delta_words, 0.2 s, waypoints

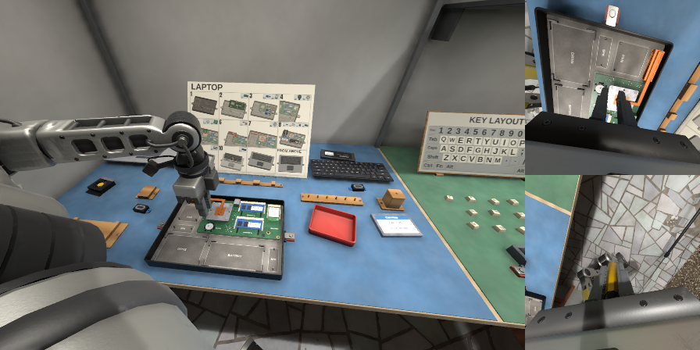R 381 228 -54, 0 100 0, 52 0 -86, 16. L -145 368 323, 0 100 0, 11 0 99, 16. Base. Head 36 39. Camera 424, 0 63 78, 100 0 0

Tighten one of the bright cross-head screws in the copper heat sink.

R right 0 close 16 L right 0 tipaway 0 B500500500
